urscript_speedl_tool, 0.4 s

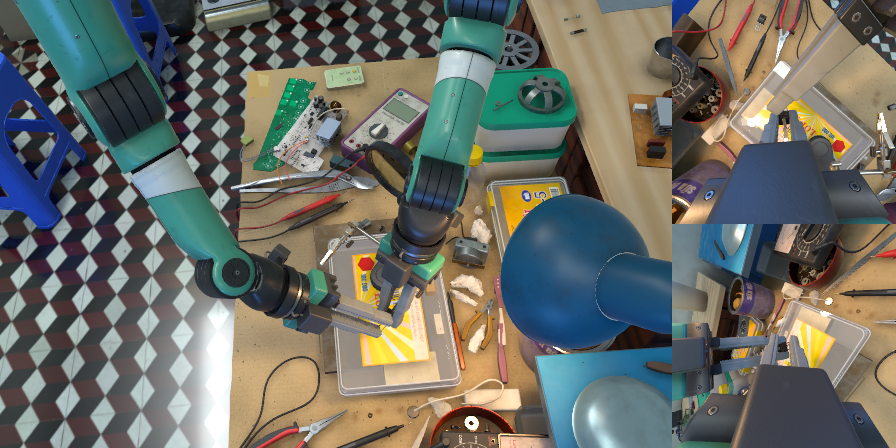R 8 811 344, 76 64 -3, -62 72 -32, 16. L 26 830 368, -23 94 -27, -77 0 64, 15. Base. Camera 962, -5 84 54, 100 6 0

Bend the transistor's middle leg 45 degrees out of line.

speedl(in_tool([0.001, 0.004, -0.031, 0.00, 0.00, 0.00]), a=5) # right
rq_move(205) # right
speedl(in_tool([0.000, 0.000, 0.000, 0.00, 0.00, 0.00]), a=5) # left
rq_move(254) # left
set_base([0.000, 0.000, 0.000])
